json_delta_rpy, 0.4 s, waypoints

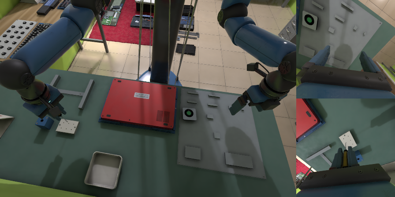R 602 -335 108, 0 0 -100, 94 -33 0, 18. L 480 339 135, 0 0 -100, -30 95 0, 94. Base. Camera 794 19 633, -51 -7 -86, -16 99 2

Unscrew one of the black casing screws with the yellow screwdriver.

{"right": {"position": {"x": -1.1, "y": 11.7, "z": -4.5}, "rotation": {"roll": 0.1, "pitch": -0.1, "yaw": -5.2}, "grip": 0.00}, "left": {"position": {"x": -0.2, "y": -0.2, "z": 0.2}}, "base": {"forward": 0.1, "left": -0.2, "turn_left": 0.0}}
